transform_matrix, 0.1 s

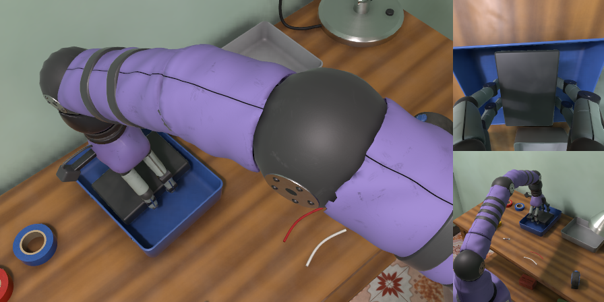R 686 191 48, 1 -13 -99, 100 8 0, 83, tips 18 -50 147, 18 49 148, -18 49 148, -18 -50 148. Camera 258 305 724, 46 -30 -83, -62 -78 -6
matrix: -0.082 0.997 0.014 0.686 0.988 0.084 -0.127 0.191 -0.128 0.003 -0.992 0.048; gripper: 0.083; thumb: 0.018 -0.050 0.147; index: 0.018 0.049 0.148; middle: -0.018 0.049 0.148; ring: -0.018 -0.050 0.148

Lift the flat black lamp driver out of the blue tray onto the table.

matrix: -0.083 0.996 0.015 0.686 0.987 0.084 -0.138 0.191 -0.139 0.003 -0.990 0.075; gripper: 0.069; thumb: 0.018 -0.015 0.142; index: 0.018 -0.003 0.134; middle: -0.018 -0.003 0.134; ring: -0.018 0.003 0.134
